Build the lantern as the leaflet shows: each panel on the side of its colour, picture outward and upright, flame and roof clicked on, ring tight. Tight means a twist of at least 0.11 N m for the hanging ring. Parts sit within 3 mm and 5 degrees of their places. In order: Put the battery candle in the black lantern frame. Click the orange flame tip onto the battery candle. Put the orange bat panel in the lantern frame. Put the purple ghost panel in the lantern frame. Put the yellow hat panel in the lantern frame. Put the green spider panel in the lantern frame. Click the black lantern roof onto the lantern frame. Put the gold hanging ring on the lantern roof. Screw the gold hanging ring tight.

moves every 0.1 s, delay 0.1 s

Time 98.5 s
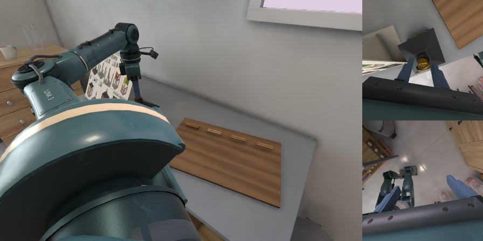C536 R594547180499600500543500410110e569526118 L458582411502600500534499406042e427539344 E564537

L500500500500446500500e499502500
L500500500500446500500
L500500500500446500500
Re500499500 L500500500499446500500e501502501
L500500500499446500500
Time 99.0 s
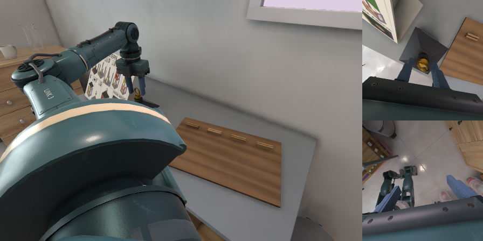C536 R594546180499600500543500410110e569526118 L458581411502600500597498476042e427539344 E564537

L500500500499446500484
L500500499500446500500
L500500500500450500500
L500500500500468500500e501502500
hold
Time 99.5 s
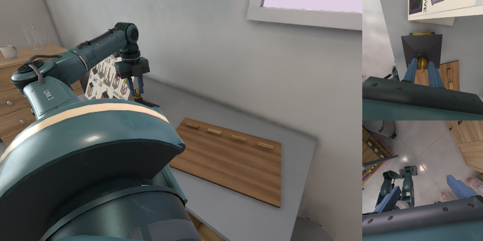C536 R594547180499600500543500410110e569526118 L458581411502600500575498566026e427539344 E564537

L501500500500498500500
hold
hold
L500501499500500501497
L500501499500499502500
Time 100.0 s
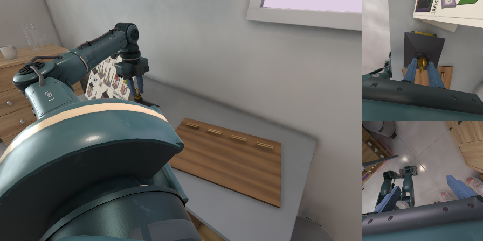C536 R594547180499600500543500410110e569526118 L458582411502600500567498574026e427540344 E564537

L500501499500499501474
L500500500
hold
hold
hold
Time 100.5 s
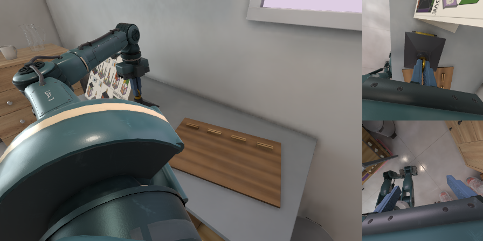C536 R594547180499600500543500410110e569526118 L458582411501600500566499575006e427540344 E564537

L500500500500503500500
L500500500500522500500
L500500500500542500500
L500500500500552500500
L500501500500554500500e502501501
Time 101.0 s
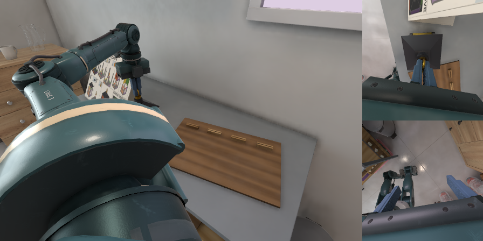C536 R594547180499600500543500410110e569526118 L458582411501600500586499552005e427540344 E564537

L500501500499555500500
L500501500499555500500
L500501500500555500500
L500501500500554500500e499500500
L500501500499554501500
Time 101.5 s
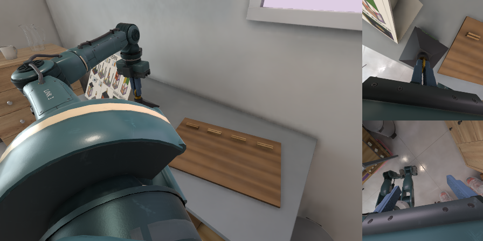C536 R594547180499600500543500410110e569526118 L458582411501600500590499457005e427539343 E564537

L500501500499554501500
L500501500499555500500
L500501500500555500500e500501501
L500501500500555501500
L500501500500554501500
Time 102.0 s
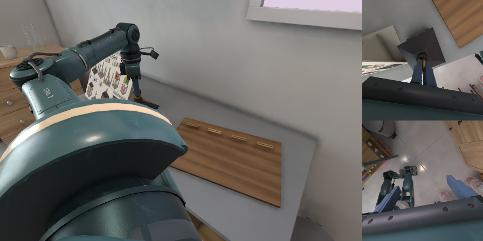C536 R594546180499600500543500410110e569526118 L458582411501600500513500401005e427538343 E564537

L500501500500554500500
L500501500500551500500e500501501
L500500500500533501500
L500500500500513501511
hold
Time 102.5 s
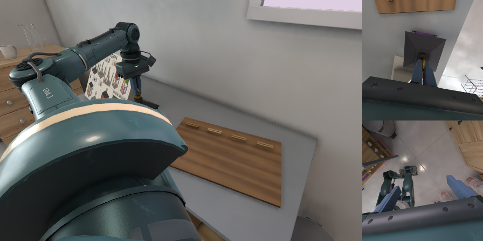C536 R594546180499600500543500410110e569526118 L458581411501600501433501426005e427538343 E564537

hold
hold
L500500500500496500526
L500500500500478500500
L500500500500458500500
